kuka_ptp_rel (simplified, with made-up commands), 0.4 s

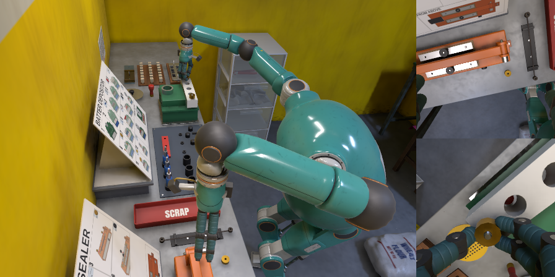R joints 111 84 -72 58 97 -101 -68, 571 -514 140, -1 0 -100, 37 93 -1, 16, tips 0 -17 145, 12 18 146, -12 16 146. L joints 40 132 1 86 -50 104 -81, 394 463 301, 0 0 -100, 0 -100 0, 126, tips 0 75 145, 12 -74 147, -12 -74 147. Torso joints 377. Base. Camera 397 858 862, 2 -78 -63, -99 -8 7

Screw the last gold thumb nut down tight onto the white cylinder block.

R: PTP_REL {A1 0.49, A2 0.00, A3 -0.87, A4 0.17, A5 0.26, A6 0.10, A7 47.29}
R: GRIP(1.6)
L: PTP_REL {A1 -0.21, A2 0.05, A3 0.12, A4 -0.09, A5 0.04, A6 -0.04, A7 -0.05}
